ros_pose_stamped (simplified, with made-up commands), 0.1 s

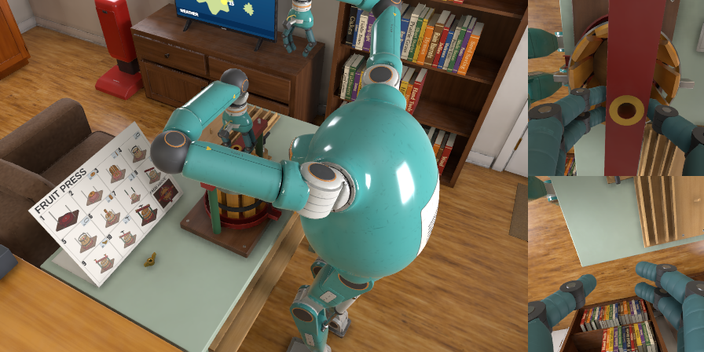R 359 -360 367, 0 1 -100, 99 -17 0, 38, tips 0 -28 145, 12 27 146, -12 26 146. L 342 65 254, -2 0 -100, 100 0 -2, 32, tips 0 35 145, 12 -14 147, -12 -14 146. Base. Camera -183 878 1129, 33 -62 -71, -88 -48 0
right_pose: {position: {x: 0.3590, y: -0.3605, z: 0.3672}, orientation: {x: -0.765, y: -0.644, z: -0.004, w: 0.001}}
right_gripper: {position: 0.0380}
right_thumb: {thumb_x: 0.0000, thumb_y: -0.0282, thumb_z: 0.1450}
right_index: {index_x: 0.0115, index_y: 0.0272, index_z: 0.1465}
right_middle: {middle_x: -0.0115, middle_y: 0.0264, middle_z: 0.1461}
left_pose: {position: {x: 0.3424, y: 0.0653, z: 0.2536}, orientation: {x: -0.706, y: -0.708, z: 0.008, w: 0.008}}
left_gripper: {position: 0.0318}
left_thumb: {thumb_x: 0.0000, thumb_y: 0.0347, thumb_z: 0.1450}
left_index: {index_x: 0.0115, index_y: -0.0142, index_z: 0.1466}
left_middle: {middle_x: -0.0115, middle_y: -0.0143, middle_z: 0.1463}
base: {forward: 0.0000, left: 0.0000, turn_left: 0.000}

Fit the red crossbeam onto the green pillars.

right_pose: {position: {x: 0.3588, y: -0.3604, z: 0.3671}, orientation: {x: -0.765, y: -0.644, z: -0.003, w: 0.001}}
right_gripper: {position: 0.0381}
right_thumb: {thumb_x: 0.0000, thumb_y: -0.0286, thumb_z: 0.1449}
right_index: {index_x: 0.0115, index_y: 0.0273, index_z: 0.1464}
right_middle: {middle_x: -0.0115, middle_y: 0.0260, middle_z: 0.1461}
left_pose: {position: {x: 0.3424, y: 0.0653, z: 0.2536}, orientation: {x: -0.707, y: -0.708, z: 0.007, w: 0.008}}
left_gripper: {position: 0.0192}
left_thumb: {thumb_x: 0.0000, thumb_y: 0.0357, thumb_z: 0.1450}
left_index: {index_x: 0.0115, index_y: -0.0152, index_z: 0.1467}
left_middle: {middle_x: -0.0115, middle_y: -0.0153, middle_z: 0.1462}
base: {forward: -0.0002, left: 0.0000, turn_left: 0.000}
